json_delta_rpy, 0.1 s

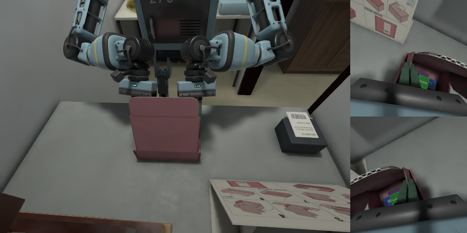R 492 -105 949, 61 -8 -79, -21 -97 -7, 2. L 491 88 948, 61 6 -79, 18 -98 7, 2. Base. Camera 814 60 1390, -60 -7 -80, -7 100 -4

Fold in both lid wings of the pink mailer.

{"right": {"position": {"x": -5.8, "y": -0.2, "z": -6.3}, "rotation": {"roll": -0.1, "pitch": -4.1, "yaw": -0.2}, "grip": 0.00}, "left": {"position": {"x": -5.8, "y": 0.2, "z": -6.4}, "rotation": {"roll": 0.0, "pitch": -4.1, "yaw": 0.2}, "grip": 0.00}}
